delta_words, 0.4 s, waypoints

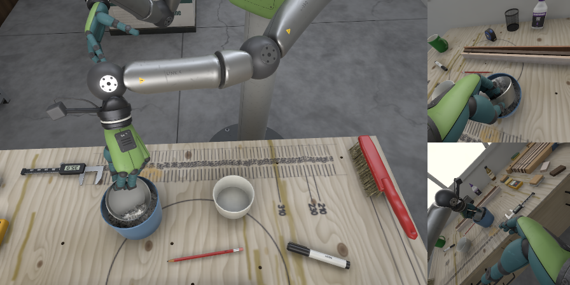R -261 474 658, 76 38 -53, -64 26 -72, 96, tips 15 -12 123, 21 106 124, 4 106 125, -13 107 122, -28 104 102. L -229 572 314, -35 93 -8, -60 -16 79, 0, tips 16 -43 121, 24 -56 124, 6 -55 124, -10 -43 56, -22 -42 51. Camera 696, -2 81 59, 100 3 0

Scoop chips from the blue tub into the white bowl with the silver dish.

R right 0 L right 1 up 16 away 9 tipnear 12 cw 9 tipright 9t496473485i496517492m499513492r500501500l501501501
